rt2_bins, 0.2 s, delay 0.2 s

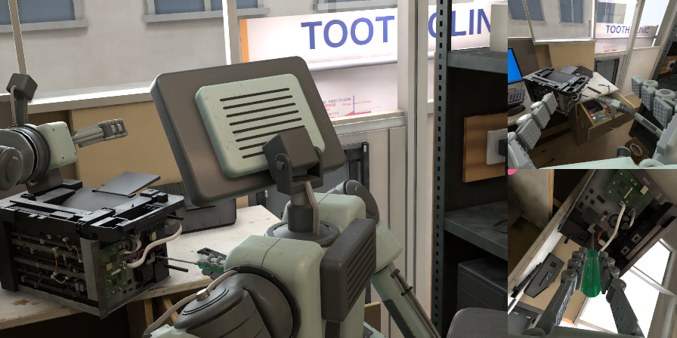R 440 -380 826, 99 -14 5, 1 41 91, 20. L 368 68 1216, 28 -95 -13, -92 -30 26, 116. Camera -230 761 1399, 42 -87 -26, -91 -42 -6

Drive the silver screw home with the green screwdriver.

0 128 129 129 202 125 128 255 128 128 128 128 128 128 0
